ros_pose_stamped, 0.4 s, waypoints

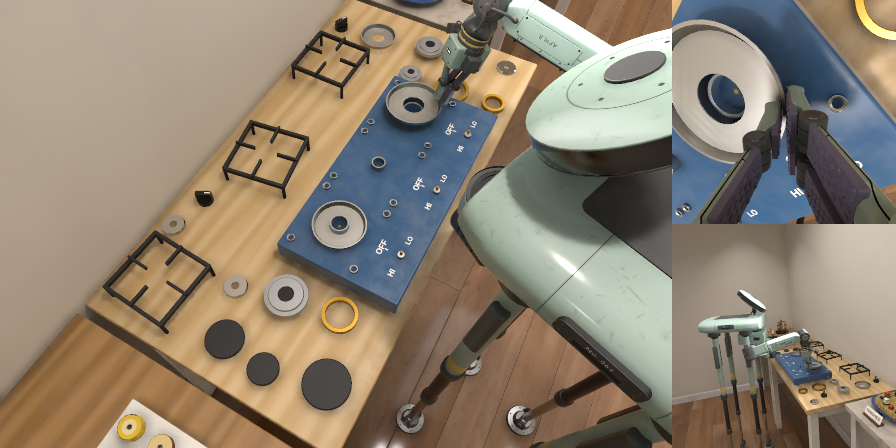R 550 -225 112, 12 25 -96, -41 -87 -27, 3. Base. Camera 59 518 983, 38 -32 -87, -65 -76 0
pose: {position: {x: 0.5497, y: -0.2248, z: 0.1117}, orientation: {x: -0.967, y: 0.214, z: -0.031, w: 0.135}}
gripper: {position: 0.0031}
base: {forward: 0.0000, left: 0.0000, turn_left: 0.000}

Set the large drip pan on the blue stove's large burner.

pose: {position: {x: 0.5497, y: -0.2247, z: 0.1075}, orientation: {x: -0.967, y: 0.214, z: -0.032, w: 0.137}}
gripper: {position: 0.0000}
base: {forward: -0.0001, left: -0.0001, turn_left: 0.000}
